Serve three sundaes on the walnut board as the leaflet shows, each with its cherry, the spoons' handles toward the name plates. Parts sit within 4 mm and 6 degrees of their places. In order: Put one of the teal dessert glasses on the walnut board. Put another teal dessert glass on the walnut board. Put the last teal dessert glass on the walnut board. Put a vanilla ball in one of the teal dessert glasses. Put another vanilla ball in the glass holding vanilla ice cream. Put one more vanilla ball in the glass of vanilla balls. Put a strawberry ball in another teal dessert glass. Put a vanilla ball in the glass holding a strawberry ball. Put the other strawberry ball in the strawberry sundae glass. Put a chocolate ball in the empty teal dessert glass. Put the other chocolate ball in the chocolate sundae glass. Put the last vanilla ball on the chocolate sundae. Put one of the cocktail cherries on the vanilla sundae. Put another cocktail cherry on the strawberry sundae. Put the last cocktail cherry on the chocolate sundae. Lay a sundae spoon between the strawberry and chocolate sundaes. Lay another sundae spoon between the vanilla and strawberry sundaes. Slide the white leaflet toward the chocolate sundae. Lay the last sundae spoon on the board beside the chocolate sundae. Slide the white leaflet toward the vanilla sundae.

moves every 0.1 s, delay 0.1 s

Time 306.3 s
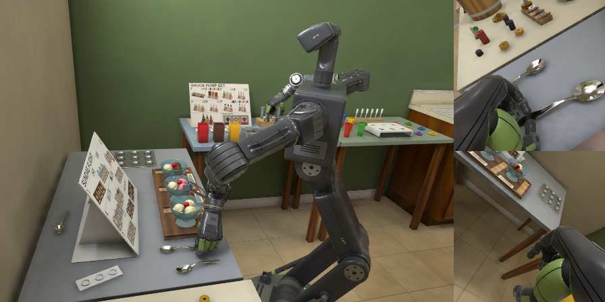C522 R567623669499600500405499469029t515516625i515577626m506543574r490540566l478539559e660564656 L488682478471596496485500599001t518466606i519444607m506456571r490460563l479461558e506590450

Lr500499498
L500499499
L502493500
L504485500
L503472501t500496498i500504498m500500499r500499499l500500499
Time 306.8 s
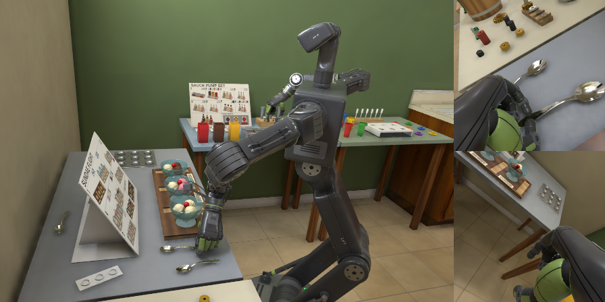C522 R567623669499600500405499469029t515516625i515577626m506543574r490540566l478539559e660564656 L489681478471596496485500599000t518466606i519445607m507456569r490459561l479460556e507589450

L500461503m500499498r500499498l500500498
L490454505501499500500i500504499m500500498
L480452509i501505498m500500497r499499498l500499498
L477457521500498499500t501495498m500500497r499499498l500499498e488482511
L478465534i501506497r500499498
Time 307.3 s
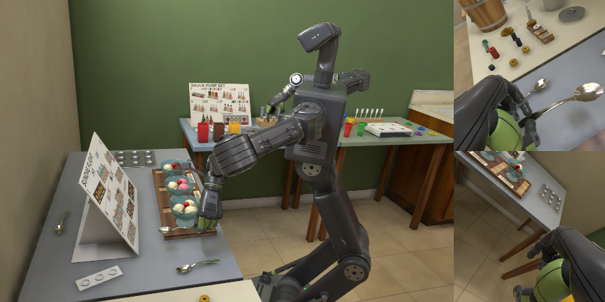C522 R567623669499600500405499469029t515516625i515577626m506543574r490540566l478539559e660564656 L486661480471596496484499599000t518465606i519445608m507456566r490458559l479459553e510581444

L481476545500498499500t500493497m500499498r500499498l500500498
L485485552500498499500t500496498i501504498e466493547
L489491555500498499500e467485557
L490494554500498499500t501497498i501503498m500500501l500500501e472484558
Re500499500 L491496554r500501501e478487559
